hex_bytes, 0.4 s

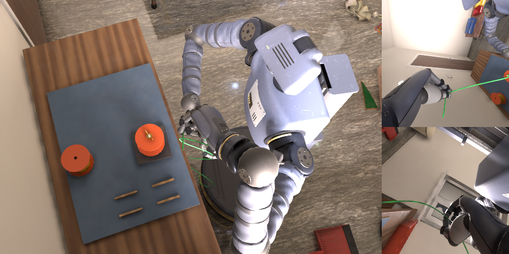R 93 1382 414, -14 20 -97, 99 -2 -14, 0, tips 17 40 106, 19 50 107, 6 44 68, -10 41 61, -22 40 55. L -2 831 318, -68 73 8, 10 21 -97, 0, tips 16 -44 125, 24 -52 126, 7 -48 126, -10 -43 56, -22 -42 51. Base. Camera 2355, 1 93 36, 100 -1 0

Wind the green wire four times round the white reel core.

8716955677839357C5FF080D85D7B180D7BC7B28028017BD80080B7DB8088107DC7BEBD68E87EB69F6FCFFF800800800800800800800800800800800800800800800800800800
